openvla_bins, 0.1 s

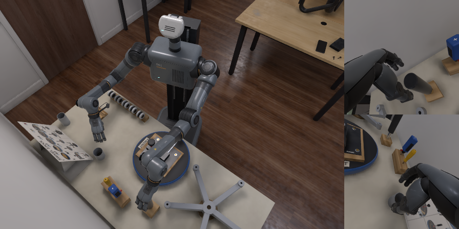R -431 123 1481, 1 54 84, 19 83 -53, 58, tips 16 9 123, 27 84 125, 6 85 125, -16 84 121. L -128 409 1174, 3 54 84, 55 -71 44, 72, tips 17 -3 123, 28 -91 125, 6 -91 125, -17 -91 121. Base. Camera 1516, -1 -54 -84

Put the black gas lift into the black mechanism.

128 128 128 128 128 128 154 128 128 128 128 128 128 128 128 128 128 128 128 128 131 134 128 128 128 189 128 128 128 128 128 128 128 128 128 128 128 128 128 128 128
